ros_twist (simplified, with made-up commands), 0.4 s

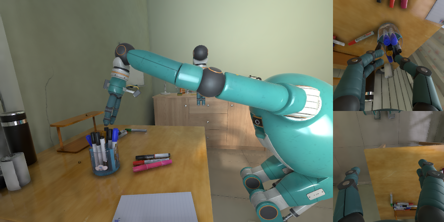R 437 37 183, -1 0 -100, 0 100 0, 126, tips 0 -75 146, 12 74 147, -12 74 147. L 752 389 172, 26 25 -93, -42 90 13, 24, tips 0 23 145, 12 -18 146, -12 -18 146. Camera 444 833 303, 22 -95 -21, -98 -21 -5

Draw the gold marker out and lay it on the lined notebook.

right_twist: {linear: {x: 0.000, y: 0.000, z: 0.000}, angular: {x: 0.00, y: 0.00, z: 0.00}}
right_gripper: {position: 0.126}
right_thumb: {thumb_x: 0.000, thumb_y: 0.000, thumb_z: 0.000}
right_index: {index_x: 0.000, index_y: 0.000, index_z: 0.000}
right_middle: {middle_x: 0.000, middle_y: 0.000, middle_z: 0.000}
left_twist: {linear: {x: 0.007, y: 0.019, z: -0.019}, angular: {x: -0.75, y: -0.31, z: 1.18}}
left_gripper: {position: 0.024}
left_thumb: {thumb_x: 0.000, thumb_y: 0.002, thumb_z: 0.003}
left_index: {index_x: 0.000, index_y: -0.010, index_z: 0.002}
left_middle: {middle_x: 0.000, middle_y: -0.010, middle_z: 0.002}
